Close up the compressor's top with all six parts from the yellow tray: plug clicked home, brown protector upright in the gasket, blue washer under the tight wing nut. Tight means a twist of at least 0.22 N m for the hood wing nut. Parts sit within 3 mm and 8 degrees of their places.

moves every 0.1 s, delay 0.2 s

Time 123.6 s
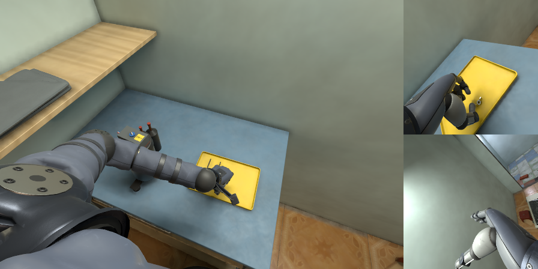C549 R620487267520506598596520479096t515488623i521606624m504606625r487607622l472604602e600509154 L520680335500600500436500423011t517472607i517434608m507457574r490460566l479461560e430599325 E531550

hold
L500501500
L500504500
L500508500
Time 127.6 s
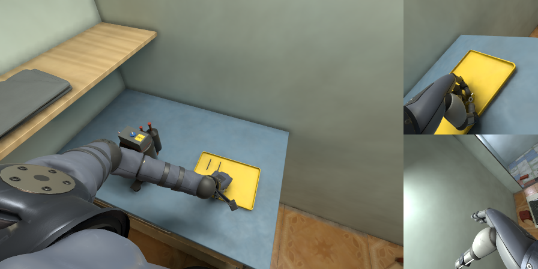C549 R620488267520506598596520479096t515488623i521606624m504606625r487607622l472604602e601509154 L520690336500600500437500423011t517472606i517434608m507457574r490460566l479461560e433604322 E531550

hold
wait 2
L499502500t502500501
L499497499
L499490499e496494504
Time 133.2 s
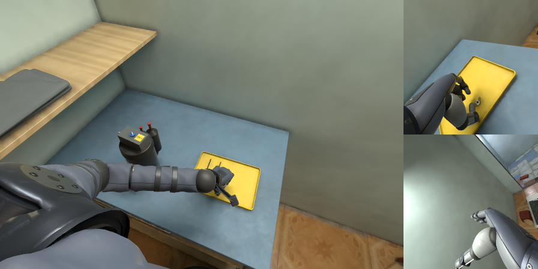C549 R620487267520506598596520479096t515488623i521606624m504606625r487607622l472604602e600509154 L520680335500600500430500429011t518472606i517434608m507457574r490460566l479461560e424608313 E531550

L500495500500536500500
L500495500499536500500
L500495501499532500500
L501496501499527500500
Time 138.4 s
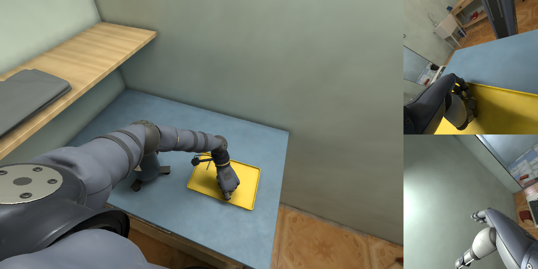C549 R620488267520506598596520479096t515488623i521606624m504606625r487607622l472604602e600509154 L521691335500600500459500591001t518466606i519442607m507457568r490460560l479460555e459596331 E531550

L496472502501496499500t501496498i501505498l500499498
L488464503502491498500
L480459505503485496500m500499498r499499499l500499499e446471511
L475454504504480494500
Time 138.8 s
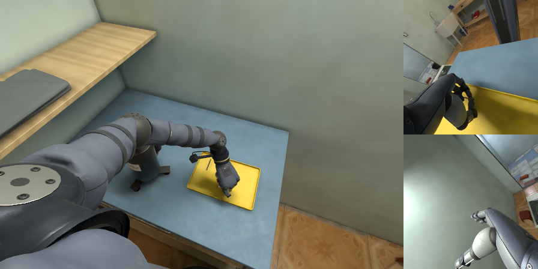C550 R620488267520506598596521479096t515488623i521606624m504606625r487607622l472604602e600509154 L519682336501600502455499589001t518466606i518443608m507456564r490459557l479459552e453592333 E531550

L475451502504476494500
L480450499503473495500m500499500r500498499
L485451496500472496500
L490452494497472497500e462469491
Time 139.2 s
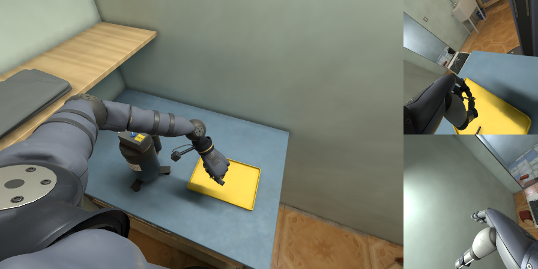C550 R620488267520506598596520479096t515488623i521606624m504606625r487607622l472604602e601509154 L509659338507599511425498567002t518466606i519443608m507455563r490458556l478459551e422575335 E531550

L493454494495472499500
L494455495493473501500
L494456497493474502500
L493457498493475503500
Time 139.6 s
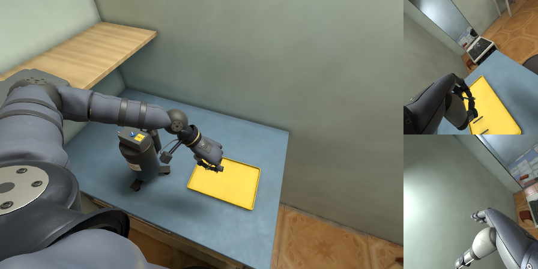C549 R620487267520506598596520479096t515488623i521606624m504606625r487607622l472604602e600509154 L505641336506599509406502535002t518466606i519443608m507455563r490457556l478458551e409565332 E531550

L493463499495478503500
L494471500497483502500
L496481500498489501500
L498492500
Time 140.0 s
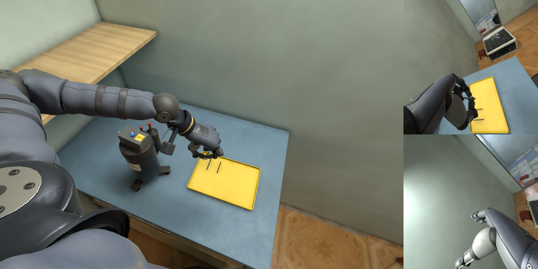C549 R620487267520506598596520479096t515488623i521606624m504606625r487607622l472604602e601509154 L501622335500600502400500498002t518466606i519443608m507455563r490457556l478458551e400557327 E531550

hold
hold
L500500500 B500500503
B500500512
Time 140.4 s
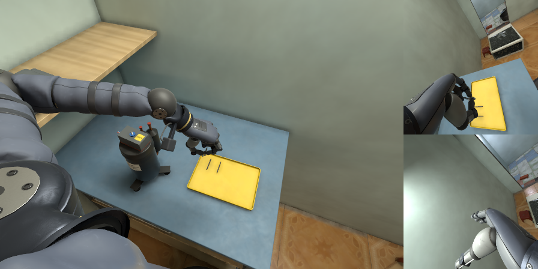C550 R620487267520506598596520479096t515488623i521606624m504606625r487607622l472604602e600509154 L501620335500600501400500494002t518466606i519443608m507455563r490457556l478458551e399556326 E531550

B500500525
R499500501 L499500500 B500500539
L498500501 B500500550
B500500559
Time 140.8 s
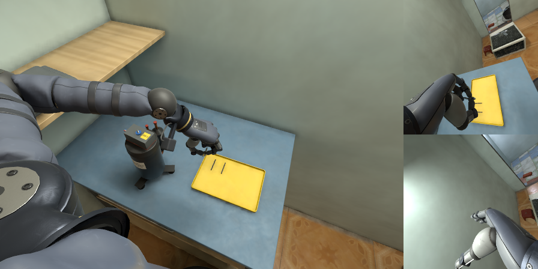C549 R620487267520506598596521479096t515488623i521606624m504606625r487607622l472604602e599509153 L501620335500600501400500495002t518466606i519443608m507455563r490457556l478458551e400556328 E531550

R498499502 B500500566
L499500500 B500500572
B500500575
B500500575
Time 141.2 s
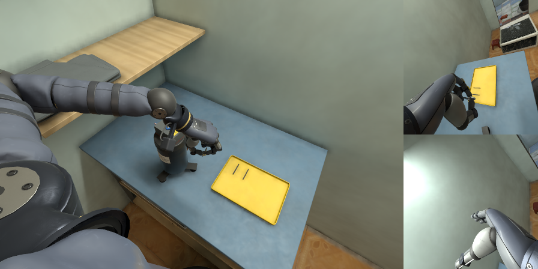C550 R620487268520506598596520479096t515488623i521606624m504606625r487607622l472604602e600508154 L500620335500600501400500495002t518466606i519443608m507455563r490457556l478458551e399556326 E531550

B500500573
B500500569
Lt499496499i501505497 B500500562
B500500553
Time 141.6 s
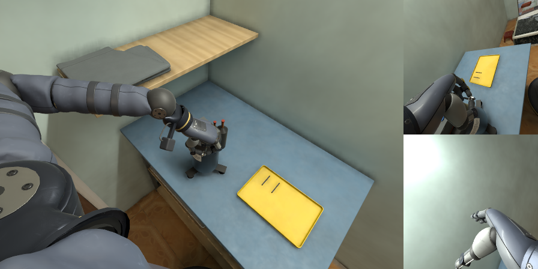C550 R620487268520506598596520479096t515488623i521606624m504606625r487607622l472604602e600508154 L500620335500600501400500495002t518466606i519443608m507455563r490457556l478458551e399556326 E531550

B499500543
R501500498 L501500499 B499500531
B500500517
R501500497 L502499499
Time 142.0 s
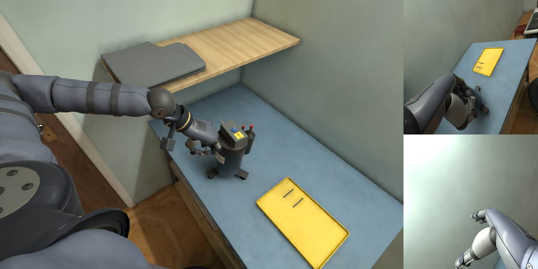C550 R620487268520506598596520479096t515488623i521606624m504606625r487607622l472604602e600508154 L500620335500600500400500495002t517466606i519443608m507455563r490457556l478458551e399556326 E531550

R502501499
L501500500
hold
hold
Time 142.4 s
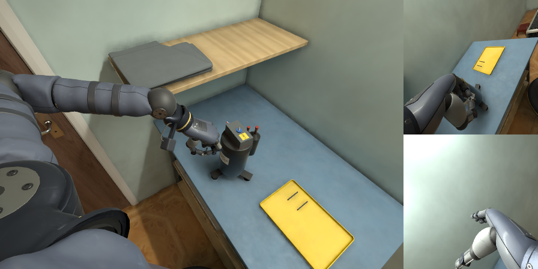C550 R620487267520506598596521479096t515488623i521606624m504606625r487607622l472604602e600509154 L501620335500600501400500495002t517466606i519443608m507455563r490457556l478458551e399556326 E531550

hold
hold
hold
L503500502500498500500
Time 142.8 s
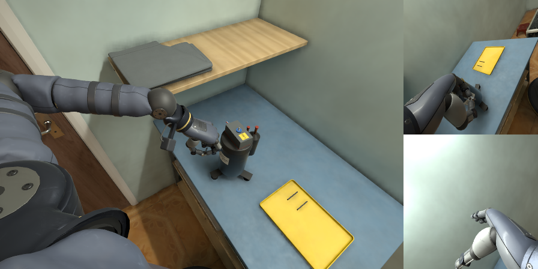C550 R620487267520506598596520479096t515488623i521606624m504606625r487607622l472604602e601509154 L501620335500600501400500495002t517466606i519443608m507455563r490457556l478458551e399556326 E531550

L505499505500495500500
L510498510500489500500
L515497515500483500500
L522495520500476500500
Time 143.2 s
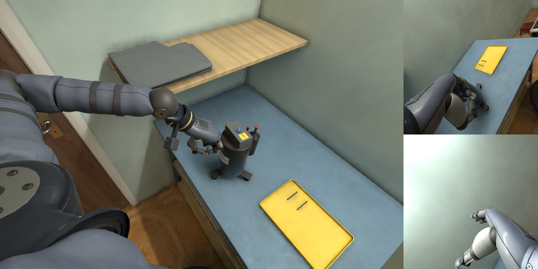C549 R620487267520506598596520479096t515488623i521606624m504606625r487607622l472604602e600509154 L503620337500600501401500486002t517466606i519443608m507455563r490457556l478458551e401557328 E531550

L527492525500471500500
L530489529501468500500t502496499
L531489530501467500500
L532491530501466500500e547505521
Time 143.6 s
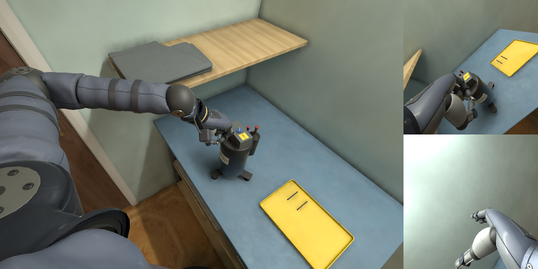C550 R620487267520506598596520479096t515488623i521606624m504606625r487607622l472604602e600509154 L514616347500600500415500448002t517466606i519443608m507455563r490457556l478458551e413560335 E531550

L531494530501467501500
L527502526501470501500
L521511520500473500500
L512514511500482500500
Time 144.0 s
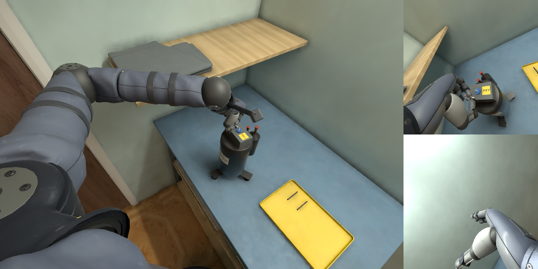C550 R620487267520506598596520479096t515488623i521606624m504606625r487607622l472604602e600509154 L526614359499600500445500417002t519466607i519443608m507455563r490457556l478458551e428562341 E531550

L504513504501492501500
hold
L498502500
hold
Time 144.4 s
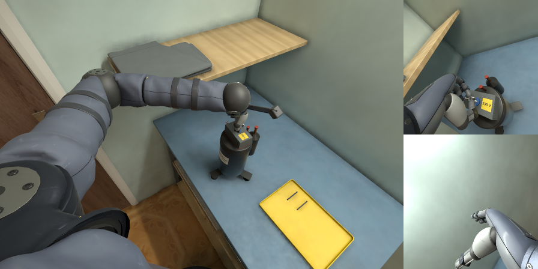C550 R620487267520506598596520479096t515488623i521606624m504606625r487607622l472604602e600509154 L530620363499600500465500406002t519466607i519443608m507455563r490457556l478458551e440567343 E531550

hold
hold
L501501500
L500505500
